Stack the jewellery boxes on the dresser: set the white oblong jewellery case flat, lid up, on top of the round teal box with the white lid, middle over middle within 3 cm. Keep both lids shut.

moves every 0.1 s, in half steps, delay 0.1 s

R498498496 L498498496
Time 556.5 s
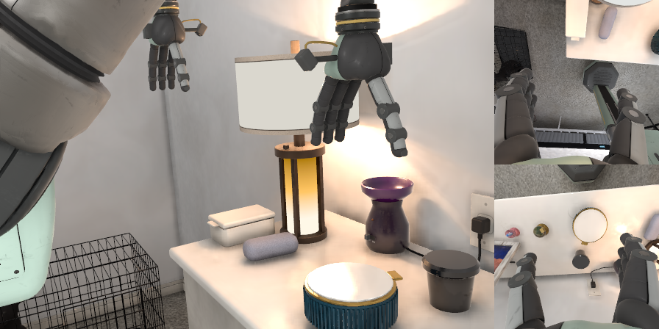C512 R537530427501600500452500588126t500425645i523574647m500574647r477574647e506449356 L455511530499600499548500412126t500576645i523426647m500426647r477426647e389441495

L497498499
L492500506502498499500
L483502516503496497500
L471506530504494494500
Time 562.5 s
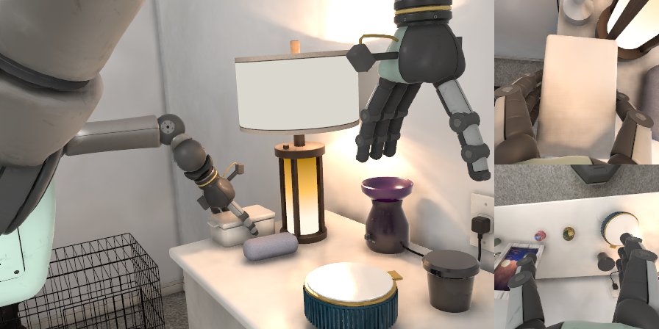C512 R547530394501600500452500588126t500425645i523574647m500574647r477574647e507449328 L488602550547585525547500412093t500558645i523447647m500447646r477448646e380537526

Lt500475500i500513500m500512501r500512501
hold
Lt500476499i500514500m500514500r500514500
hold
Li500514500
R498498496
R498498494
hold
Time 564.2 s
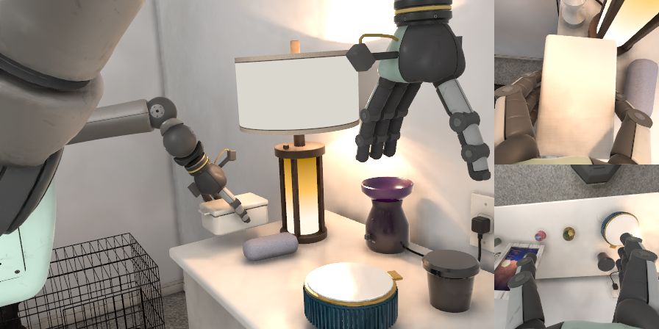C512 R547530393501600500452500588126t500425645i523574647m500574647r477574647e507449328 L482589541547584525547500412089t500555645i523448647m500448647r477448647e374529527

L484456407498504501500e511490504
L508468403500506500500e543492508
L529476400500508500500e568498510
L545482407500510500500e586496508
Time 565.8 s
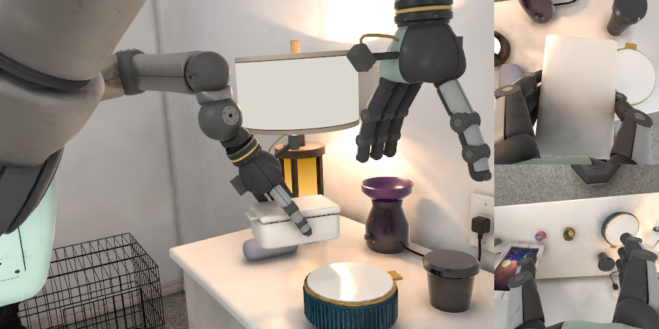C512 R547530393501600500452500588126t500425645i523574647m500574647r477574647e506449328 L517573465552585511521500402089t500555645i523448647m500448647r477448647e441497514

L554502413500510500500
L551510421500508500500
L546514430
L533514446499502498500
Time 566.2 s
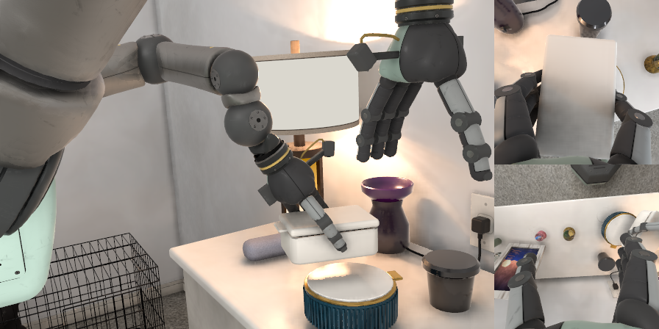C512 R547530393501600500452500588126t500425645i523574647m500574647r477574647e506449328 L530575447552585508515500401089t500555645i523448647m500448647r477448647e456497500

R496498500 L521508467
L507502486
L498500496
L496498502
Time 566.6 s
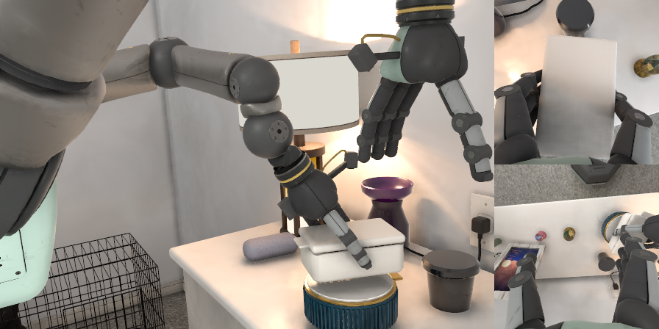C512 R547530393501600500452500588126t500425645i523574647m500574647r477574647e506449328 L534577441552585508515500401089t500555645i523448647m500448647r477448647e459498496

hold
hold
hold
hold
L494496502
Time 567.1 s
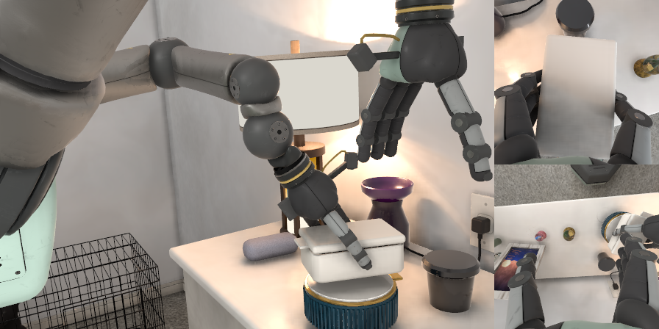C512 R547530393501600500452500588126t500425645i523574647m500574647r477574647e506449328 L534577441552585508515500401089t500555645i523448647m500448647r477448647e459498496

hold
hold
hold
L496508500
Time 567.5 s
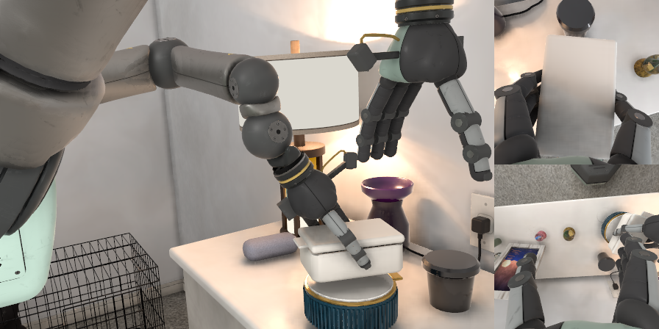C512 R547530393501600500452500588126t500425645i523574647m500574647r477574647e506449328 L534577441552585508515500401089t500555645i523448647m500448647r477448647e459498497

L496518500
L498518501
L498512501
L496512500
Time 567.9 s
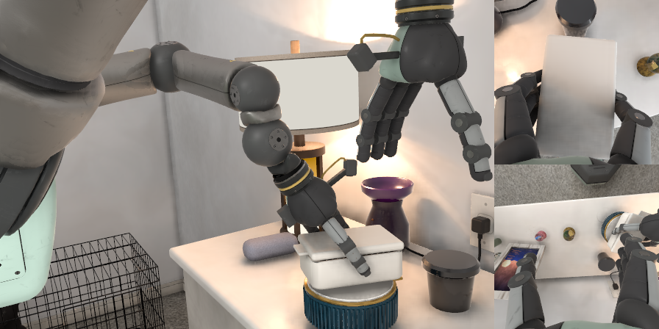C512 R547530393501600500452500588126t500425645i523574647m500574647r477574647e506449328 L534581441552585508515500401089t500555645i523448647m500448647r477448647e459501497

L496510500
hold
hold
L498502501
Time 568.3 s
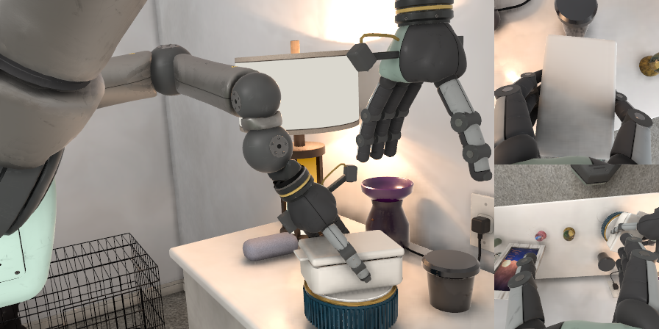C512 R547530393501600500452500588126t500425645i523574647m500574647r477574647e506449328 L534583441553585508515500401089t500555645i523448647m500448647r477448647e460502496

hold
Lt500482500i500511500m500511500r500511500
Lt500494500i500504500m500504500r500504500
L498500501t500501500i500499500m500499500r500499500
hold
Li500499500m500499500r500499500
Lt500500501i500499500m500499500r500499500
Lt500502500i500497500m500497500r500497500
Lt500506500i500494500m500493500r500493500
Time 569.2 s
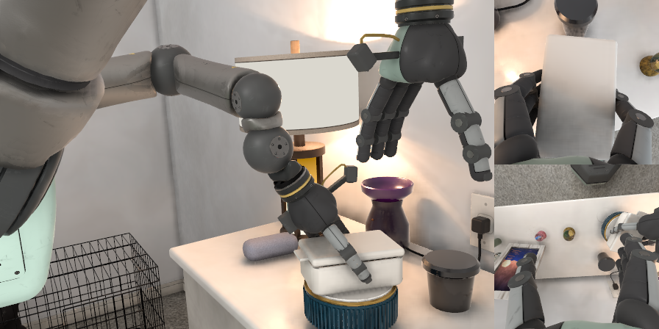C512 R547530393501600500452500588126t500425645i523574647m500574647r477574647e507449328 L534583441552585508515500401095t500558645i523446647m500446647r477446647e460502497

L496496500t500509500i500491500m500491500r500491500
L494484501t500510500i500489500m500489500r500489500
L493470499t500510500i500488500m500491500r500491500
L490454498t500510500i500493501m500490500r500490500
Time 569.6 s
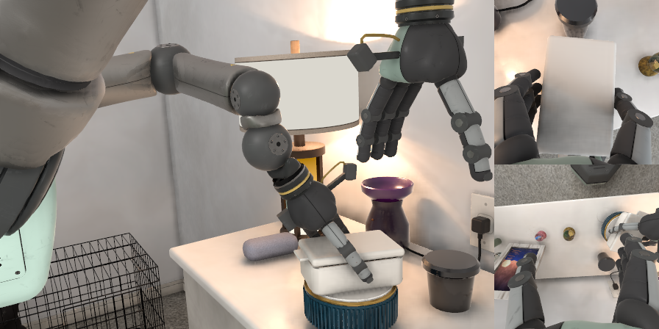C512 R547530393501600500452500588126t500425645i523574647m500574647r477574647e506449328 L533580441553585508515500401117t500569645i523433647m500434647r477433647e459500497

L488438497i500493500e493448494
L484422498m500495500r500495500e484420494
L481414497e477406488
L481414497e474422491
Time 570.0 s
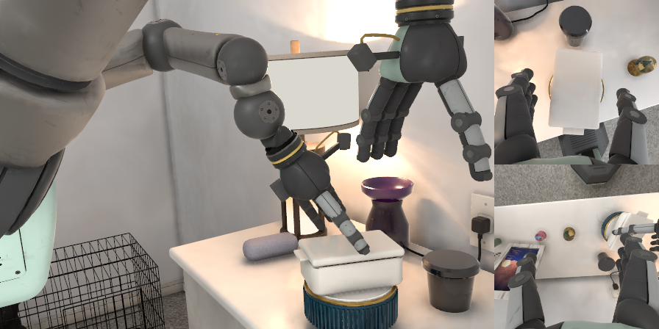C512 R547530393501600500452500588126t500425645i523574647m500574647r477574647e507449328 L531565441553585508515500401126t500576645i523426647m500426646r477426646e456484496

L484422498e478446494
L488438498e481454495
L491460500e483458492
L496480500e489474494
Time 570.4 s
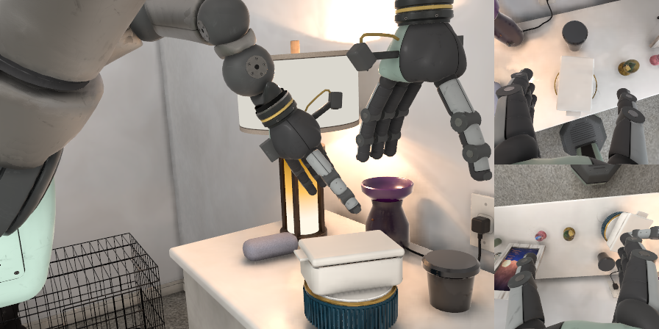C512 R547530393501600500452500588126t500425645i523574647m500574647r477574647e507449328 L528552441552585508515500401126t500576645i523426647m500426647r477425647e451473494

L497492499
hold
hold
hold
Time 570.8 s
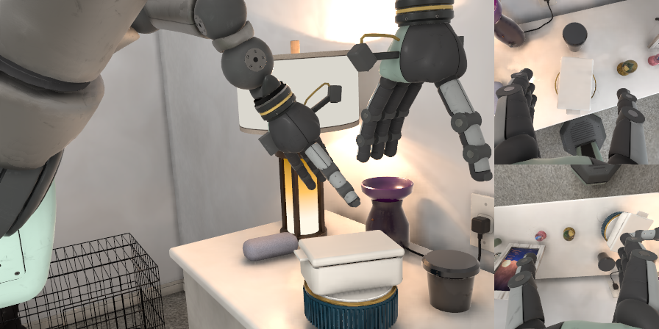C512 R547530393501600500452500588126t500425645i523574647m500574647r477574647e506449328 L528551440552585508515500401126t500576645i523426647m500426647r477425647e450471493

hold
hold
hold
hold
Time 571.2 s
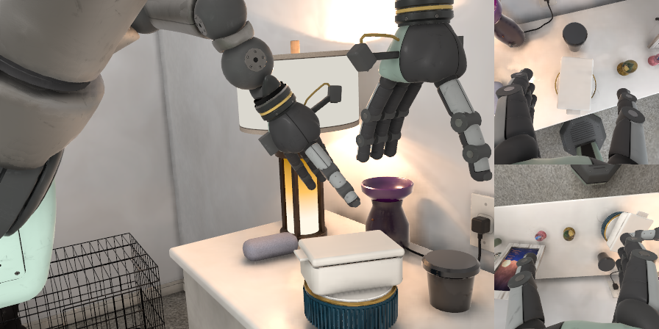C512 R547530393501600500452500588126t500425645i523574647m500574647r477574647e506449328 L528551440552585508515500401126t500576645i523426647m500426647r477425647e450471493

hold
hold
hold
hold
